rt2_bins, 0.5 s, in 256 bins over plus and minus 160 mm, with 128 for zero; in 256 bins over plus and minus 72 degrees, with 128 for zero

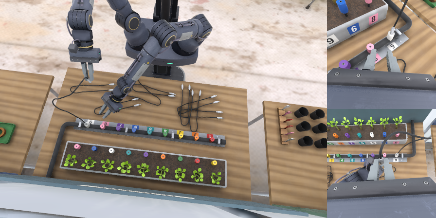R 505 -283 1206, 61 4 -79, 7 -100 0, 10. L 570 -279 916, 54 -54 -65, -68 -73 5, 24. Base. Camera 891 38 1957, -35 1 -94, -10 99 5

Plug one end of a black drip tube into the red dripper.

0 190 151 100 127 125 126 255 87 235 136 133 169 134 200 128 128 128
